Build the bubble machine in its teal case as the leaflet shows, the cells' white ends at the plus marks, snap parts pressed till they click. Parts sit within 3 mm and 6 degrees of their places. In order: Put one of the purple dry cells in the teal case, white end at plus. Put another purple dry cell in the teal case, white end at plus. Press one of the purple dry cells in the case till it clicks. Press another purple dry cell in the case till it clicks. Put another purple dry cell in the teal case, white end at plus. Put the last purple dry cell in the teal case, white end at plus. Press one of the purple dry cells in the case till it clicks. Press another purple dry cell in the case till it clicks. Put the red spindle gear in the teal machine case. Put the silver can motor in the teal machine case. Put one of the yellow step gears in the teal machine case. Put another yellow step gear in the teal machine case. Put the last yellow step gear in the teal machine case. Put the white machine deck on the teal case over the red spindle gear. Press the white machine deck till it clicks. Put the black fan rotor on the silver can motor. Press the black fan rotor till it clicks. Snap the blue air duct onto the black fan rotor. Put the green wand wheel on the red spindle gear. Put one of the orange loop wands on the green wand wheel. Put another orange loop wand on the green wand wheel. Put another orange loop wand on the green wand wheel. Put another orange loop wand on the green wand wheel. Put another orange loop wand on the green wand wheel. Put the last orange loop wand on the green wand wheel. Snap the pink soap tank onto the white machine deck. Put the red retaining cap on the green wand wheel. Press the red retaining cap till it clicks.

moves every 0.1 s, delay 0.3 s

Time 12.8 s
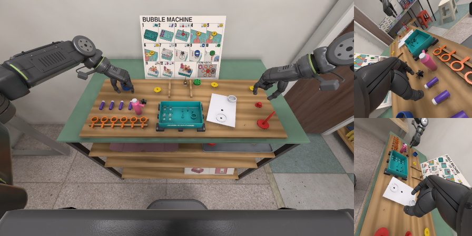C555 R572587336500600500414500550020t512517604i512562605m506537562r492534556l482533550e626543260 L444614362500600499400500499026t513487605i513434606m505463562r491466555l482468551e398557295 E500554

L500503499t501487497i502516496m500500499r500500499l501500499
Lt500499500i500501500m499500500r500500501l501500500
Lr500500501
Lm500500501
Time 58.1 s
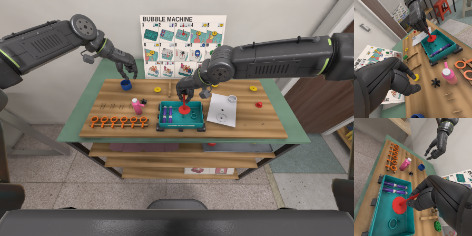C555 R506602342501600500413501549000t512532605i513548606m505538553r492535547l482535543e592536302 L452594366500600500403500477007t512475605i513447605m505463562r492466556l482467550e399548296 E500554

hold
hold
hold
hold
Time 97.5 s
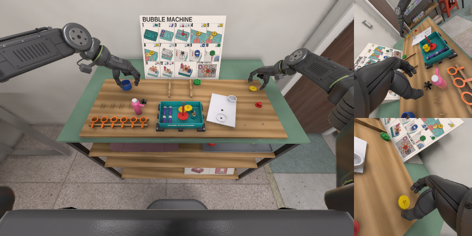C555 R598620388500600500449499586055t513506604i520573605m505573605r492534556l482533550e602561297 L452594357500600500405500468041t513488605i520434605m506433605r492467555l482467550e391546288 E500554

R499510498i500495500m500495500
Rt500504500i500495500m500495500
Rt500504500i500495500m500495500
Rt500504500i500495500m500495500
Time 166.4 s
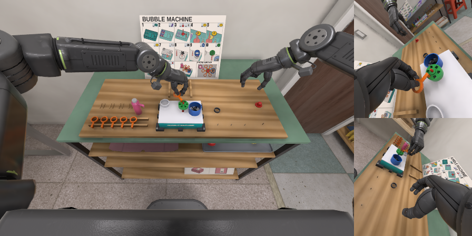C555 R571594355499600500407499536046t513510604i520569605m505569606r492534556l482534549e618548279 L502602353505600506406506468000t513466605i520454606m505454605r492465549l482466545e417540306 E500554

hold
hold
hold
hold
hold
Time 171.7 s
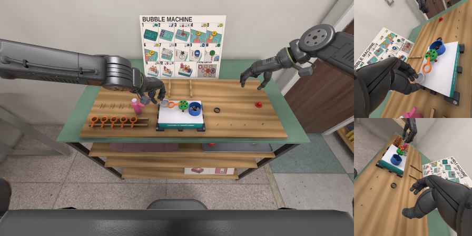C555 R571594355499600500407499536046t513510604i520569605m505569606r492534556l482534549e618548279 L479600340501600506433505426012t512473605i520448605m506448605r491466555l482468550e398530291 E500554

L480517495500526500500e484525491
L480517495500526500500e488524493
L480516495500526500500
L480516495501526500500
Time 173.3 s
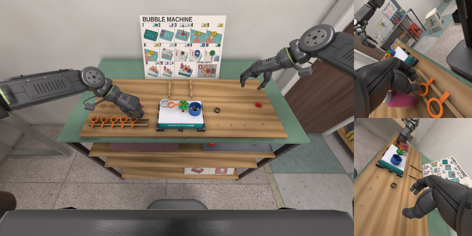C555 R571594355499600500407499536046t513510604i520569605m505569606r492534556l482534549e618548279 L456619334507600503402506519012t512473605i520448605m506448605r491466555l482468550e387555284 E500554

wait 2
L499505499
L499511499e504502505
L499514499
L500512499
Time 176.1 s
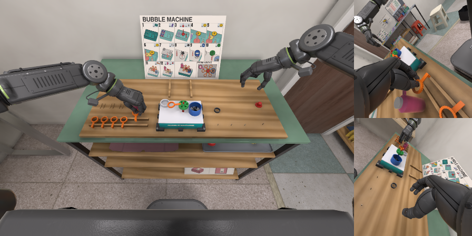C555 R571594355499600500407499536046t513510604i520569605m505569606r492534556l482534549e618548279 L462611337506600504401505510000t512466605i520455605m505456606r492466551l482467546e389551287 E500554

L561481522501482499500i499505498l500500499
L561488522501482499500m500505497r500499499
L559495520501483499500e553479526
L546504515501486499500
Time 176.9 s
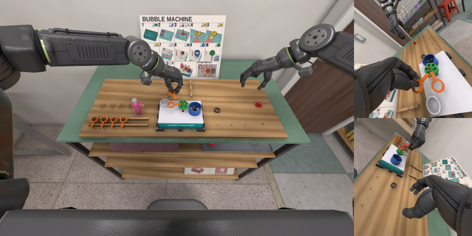C555 R571594355499600500407499536046t513510604i520569605m505569606r492534556l482534549e618548279 L500598352504600505405505470000t512466605i520455605m505455606r492464549l482466544e417534305 E500554

Lt501493498i499503499r500501500
hold
Lr500500501l501500501
Lt500492497
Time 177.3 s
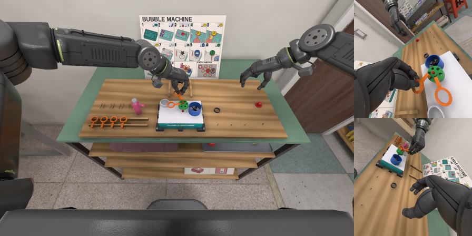C555 R571594355499600500407499536046t513510604i520569605m505569606r492534556l482534549e618548279 L502600353504600506406505467000t512466605i520455606m506455606r492464549l482466544e419534306 E500554

hold
hold
hold
hold
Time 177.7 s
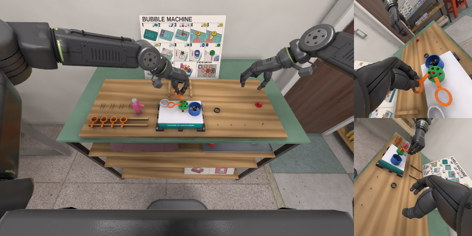C555 R571594355499600500407499536046t513510604i520569605m505569606r492534556l482534549e618548279 L502600353503600506406505467000t513466605i520455606m506455606r492465550l482466545e419534306 E500554

L499501499499501498500
L498502499498502497500
L497502499497502496500
L497502500497502496500
L498502499
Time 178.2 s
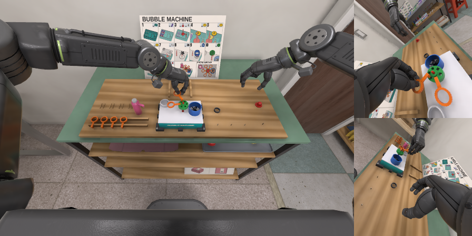C555 R571594355499600500407499536046t513510604i520569605m505569606r492534556l482534549e618548279 L502601353504600506406506467000t512466605i520455606m506455606r492465550l482466545e419534306 E500554

L499503499
L499504499
L500505499
L499504499
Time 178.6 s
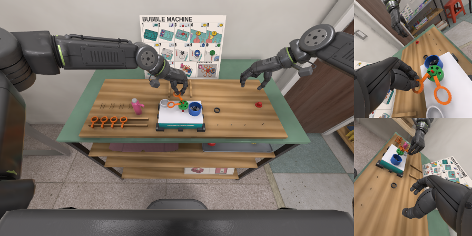C555 R571594355499600500407499536046t513510604i520569605m505569606r492534556l482534549e618548279 L502602353508600502405508469000t512466605i520455606m506455606r492465550l482466545e417539306 E500554

hold
hold
hold
L500501498500500503500
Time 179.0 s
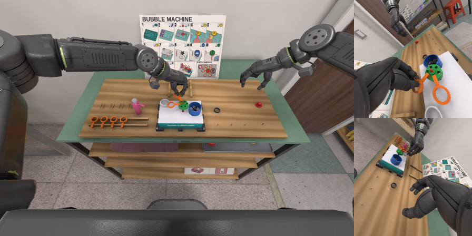C555 R571594355499600500407499536046t513510604i520569605m505569606r492534556l482534549e618548279 L502603353508600502405509469000t512466605i520455606m506455606r492465550l482466545e417540306 E500554

L501503499501500505500
hold
L500502499501499503500
L496501498501493501500
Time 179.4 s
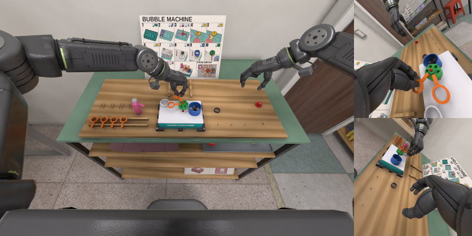C555 R571594355499600500407499536046t513510604i520569605m505569606r492534556l482534549e618548279 L502604353507600502405507469000t512466605i520455606m506455606r492465550l482466545e418539307 E500554

L493500496501485501500
L491499495500480500500
L491499494500477500500e511463492
L491499493500477500500t501491497i499504498e511469493
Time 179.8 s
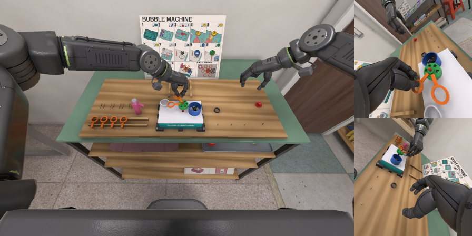C555 R571594355499600500407499536046t513510604i520569605m505569606r492534556l482534549e618548279 L502605353503600503406504465000t512466605i520455606m506455606r492465550l482466545e419535306 E500554

L491499493500477500500e506480494
L492499492500477500500t501490497m499505498r500500499l500500499e497495497
L492499492500477500500e490508499
L493499492500476499500
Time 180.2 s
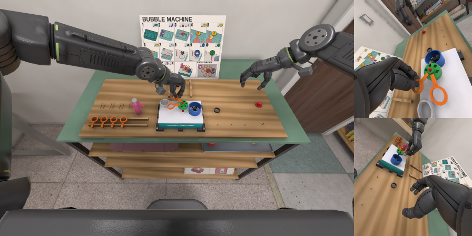C555 R571594355499600500407499536046t513510604i520569605m505569606r492534556l482534549e618548279 L499605352502600504418504443000t512466605i520455605m506455606r492465550l482466545e422524304 E500554

L493499492500476499500i499505499
L494499492501476500500
L494499491501476500500
L495499491501477500500
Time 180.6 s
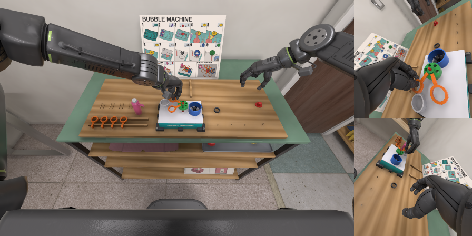C555 R571593355499600500407499536046t513510604i520569605m505569606r492534556l482534549e618548279 L496604349501600504436504423000t513466605i520455605m505455606r492465549l482466544e419527303 E500554

L495500491500477500500e508500504
L496500490500477500500e511497504
L497499490500478500500
L498499492500484500500t500493498i499504498m500504498
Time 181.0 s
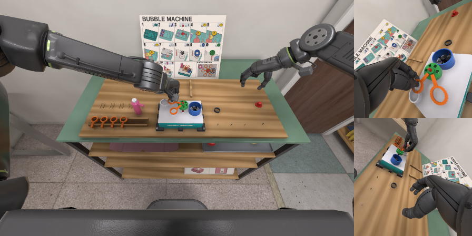C555 R571593355499600500407499536046t513510604i520569605m505569606r492534556l482534549e618548279 L495604347500600505459505409000t512466605i520455606m505455606r492465549l482466544e419528304 E500554

Lt500492498
Lt501493498
Li499503499r500500501l500500501
Lt501492497
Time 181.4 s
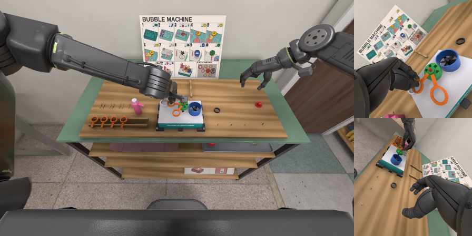C555 R571594355499600500407499536046t513510604i520569605m505569606r492534556l482534549e618548279 L494604344499600505480505402000t512466605i520455606m505455606r492465549l482466544e423527305 E500554

hold
hold
hold
L498502499500500494500t500496499i500502499m500502499
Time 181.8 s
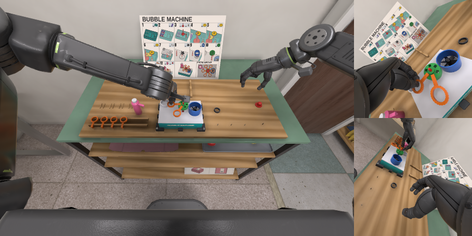C555 R571594355499600500407499536046t513510604i520569605m505569606r492534556l482534549e618548279 L494604344499600505482504402000t513466605i520455606m506455606r492465550l482466545e423527305 E500554

L497504499501500489500t500500501i501500500m500500501
Lt500501500i500499500m500499500
L497502499500500494500t500501499i500498500m500498499
Lt500502499i499497500m500498499
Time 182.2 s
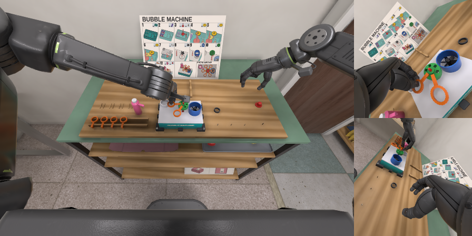C555 R571594355499600500407499536046t513510604i520569605m505569606r492534556l482534549e618548279 L494605344502600505482505402000t512467605i520455605m506455606r492465550l482466545e420529305 E500554

L500498499500500500500t500503500i499497500m500497500
L500488499500500505500t500506500i500494500m500494500r500500502l500500501
L500478499500501510500i500496500m500496500r500502503l500501503
L495475498500504510500
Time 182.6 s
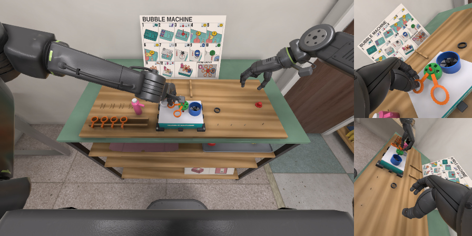C555 R571594355499600500407499536046t513510604i520569605m505569606r492534556l482534549e618548279 L494606344509599505482506402003t512469605i520452606m506453606r492465550l482466545e418531304 E500554

L489479496500509506500t500501500r500501503l500501503e492482489
L480485495500515502500e474488483
L473490494500521500500
L469494494500524500500r500500501l501500501
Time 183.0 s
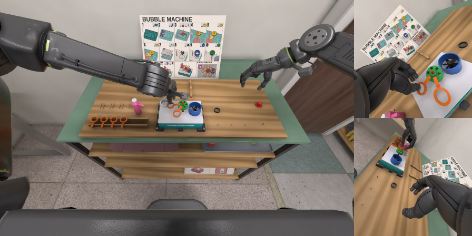C555 R571594355499600500407499536046t513510604i520569605m505569606r492534556l482534549e618548279 L493600344500600505479505402013t512474605i520448606m506448606r492467553l482467548e419525303 E500554

L468498494500525500500r500500501
L469503493500525499500e459514477
L469506494500525499500e459524478
L469509493500525499500e460530478
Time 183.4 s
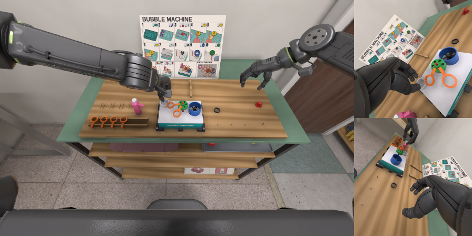C555 R571593355499600500407499536046t513510604i520569605m505569606r492534556l482534549e618548279 L485596342500600505457504410013t512474605i520448606m506448606r492466555l482467550e407524295 E500554

L469510494500525500500e465531479
L469511494500525500500
L470512494500526500500
L471513494500526499500
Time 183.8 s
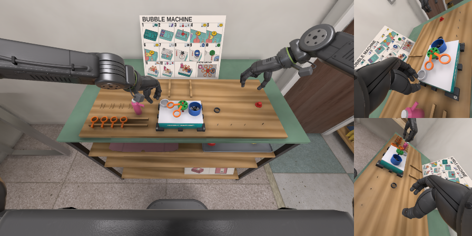C555 R571594355499600500407499536046t513510604i520569605m505569606r492534556l482534549e618548279 L475599340502600504434505425013t512474605i520448606m506448606r492466555l482467550e394532287 E500554

L472513495501526499500
L472513494500526499500
L471514494500526500500
L472514494500526500500
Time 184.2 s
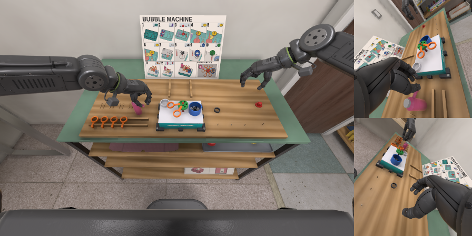C555 R571593355499600500407499536046t513510604i520569605m505569606r492534556l482534549e618548279 L465603338504600503415505447013t512474605i520448606m506448606r492466555l482467550e386539281 E500554

L473515494500526500500
L474516494500525499500
L475518494500525500500
L477520495500525500500
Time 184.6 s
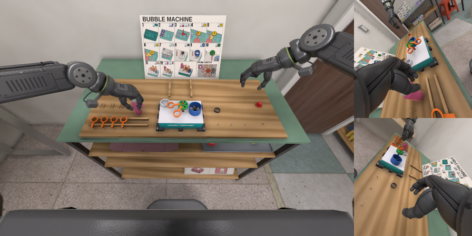C555 R571593355499600500407499536046t513510604i520569605m505569606r492534556l482534549e618548279 L456607337505600502404505474013t512474605i520448606m506448606r492466555l482467550e383547278 E500554

L480521496500524500500e507511510
L487519497500520500500e508508512
L493515498500515500500e508505512
L497510499
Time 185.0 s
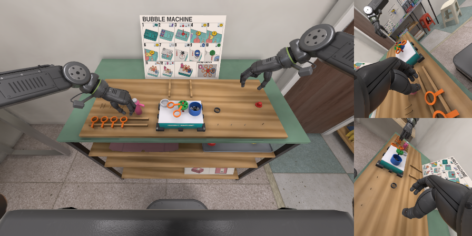C555 R571593355499600500407499536046t513510604i520569605m505569606r492534556l482534549e618548279 L448614335506600500400506503013t512474605i520448606m506448606r492466555l482467550e383552279 E500554

L499504499500504500500
hold
hold
hold
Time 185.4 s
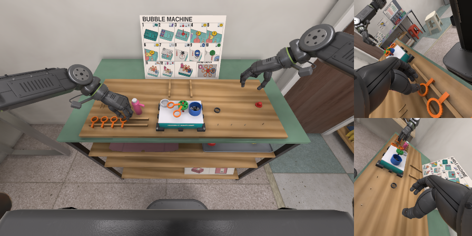C555 R571593355499600500407499536046t513510604i520569605m505569606r492534556l482534549e618548279 L445619335506600499402506519013t512474605i520448606m506448606r492466555l482467550e385553281 E500554

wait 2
L499506499
L499511499500501501500
L499514499
L499512499
